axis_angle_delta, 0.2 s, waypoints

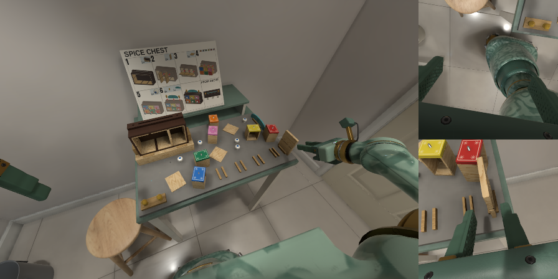R 382 -472 925, 74 5 -67, 8 -100 1, 32. L 307 274 1125, 0 0 -100, 0 -100 0, 110. Base. Head -16 48. Camera 152 -21 1345, 64 -18 -74, -27 -96 0

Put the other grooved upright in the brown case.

right position: 3.8 0.2 -3.5; rotation: 0.45 -0.88 -0.12 0.1
left position: 0.0 0.0 0.0
base: 0.0 0.0 0.0
head: 0.2 0.0
